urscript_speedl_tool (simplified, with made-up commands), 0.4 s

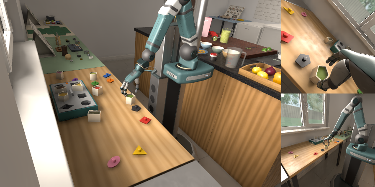R -28 572 1047, -2 100 3, -84 0 -55, 63, tips 15 8 124, 24 86 126, 7 86 125. Base. Camera 643, 3 48 88, 100 -5 0

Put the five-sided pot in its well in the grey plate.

speedl(in_tool([0.001, 0.003, 0.063, 0.00, 0.00, 0.00]), a=5)
rq_move(125)
set_thumb([0.000, 0.018, 0.000])
set_index([0.000, -0.020, 0.000])
set_middle([0.000, -0.020, 0.000])
set_base([0.000, 0.000, 0.000])
